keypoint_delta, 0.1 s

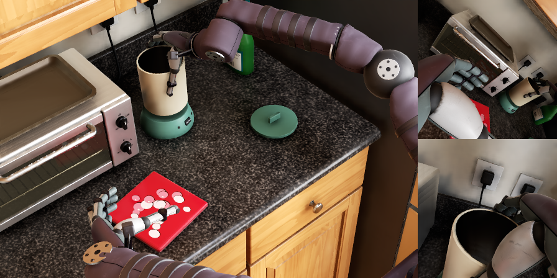R -161 1057 1317, -42 90 9, -40 -28 87, 113, tips 15 -15 141, 21 115 137, 4 111 140, -13 107 137, -28 108 120. L -164 963 826, 45 24 86, 89 -14 -43, 114, tips 15 24 137, 21 -109 141, 4 -109 141, -13 -110 136, -28 -111 118. Camera 1223, -3 70 72, 100 4 0

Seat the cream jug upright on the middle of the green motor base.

R501508499493497514505503488t500530505i499480503m500488501r500497500l501500500 L500500500500500500500500500
